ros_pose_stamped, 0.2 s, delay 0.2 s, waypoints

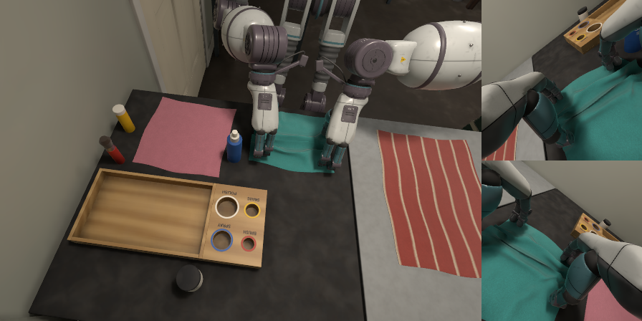R 540 -112 25, -9 -1 -100, 98 16 -9, 83, tips 21 6 153, 30 110 154, 6 109 154. L 531 71 25, -8 0 -100, -99 -6 8, 83, tips 21 -6 153, 30 -110 155, 6 -109 155. Base. Camera 970 -109 625, -49 -7 -87, -21 98 4
right_pose: {position: {x: 0.5399, y: -0.1116, z: 0.0249}, orientation: {x: -0.647, y: -0.761, z: 0.032, w: 0.029}}
right_gripper: {position: 0.0831}
right_thumb: {thumb_x: 0.0214, thumb_y: 0.0058, thumb_z: 0.1531}
right_index: {index_x: 0.0298, index_y: 0.1095, index_z: 0.1545}
right_middle: {middle_x: 0.0061, middle_y: 0.1090, middle_z: 0.1543}
left_pose: {position: {x: 0.5314, y: 0.0709, z: 0.0251}, orientation: {x: 0.729, y: -0.684, z: -0.032, w: 0.028}}
left_gripper: {position: 0.0829}
left_thumb: {thumb_x: 0.0208, thumb_y: -0.0062, thumb_z: 0.1530}
left_index: {index_x: 0.0300, index_y: -0.1097, index_z: 0.1547}
left_middle: {middle_x: 0.0059, middle_y: -0.1094, middle_z: 0.1546}
base: {forward: 0.0000, left: 0.0000, turn_left: 0.000}

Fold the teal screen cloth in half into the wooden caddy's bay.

right_pose: {position: {x: 0.5490, y: -0.1096, z: 0.0231}, orientation: {x: -0.646, y: -0.762, z: 0.035, w: 0.033}}
right_gripper: {position: 0.0843}
right_thumb: {thumb_x: 0.0215, thumb_y: 0.0059, thumb_z: 0.1531}
right_index: {index_x: 0.0298, index_y: 0.1098, index_z: 0.1545}
right_middle: {middle_x: 0.0063, middle_y: 0.1109, middle_z: 0.1550}
left_pose: {position: {x: 0.5401, y: 0.0711, z: 0.0231}, orientation: {x: 0.728, y: -0.685, z: -0.032, w: 0.030}}
left_gripper: {position: 0.0840}
left_thumb: {thumb_x: 0.0209, thumb_y: -0.0063, thumb_z: 0.1531}
left_index: {index_x: 0.0301, index_y: -0.1099, index_z: 0.1547}
left_middle: {middle_x: 0.0059, middle_y: -0.1114, middle_z: 0.1546}
base: {forward: -0.0004, left: -0.0001, turn_left: 0.000}
